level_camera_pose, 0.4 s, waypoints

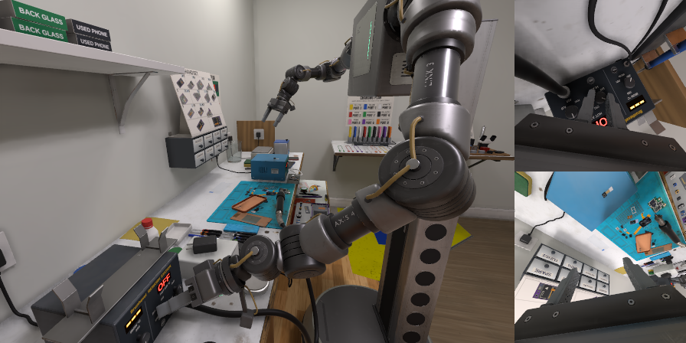R 61 128 1252, -52 83 -22, 63 20 -75, 80. L -185 389 358, -89 43 -13, -18 -61 -77, 20. Base. Camera 528, -1 30 95, 100 3 0
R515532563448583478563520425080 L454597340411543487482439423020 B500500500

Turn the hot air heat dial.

L454597340410542486483437424010
